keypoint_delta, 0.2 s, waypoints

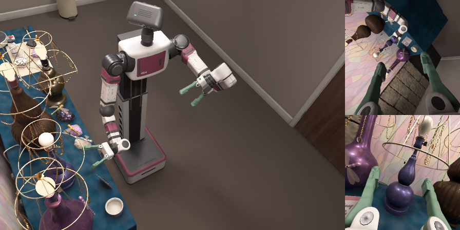R -268 1289 711, -75 -33 -58, -58 -10 81, 100. L 203 1012 919, -69 64 -32, 70 71 -10, 83. Camera 1460, 10 78 62, 99 -12 0

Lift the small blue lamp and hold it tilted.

R479506480467519514486536527 L493500490499500502499500503
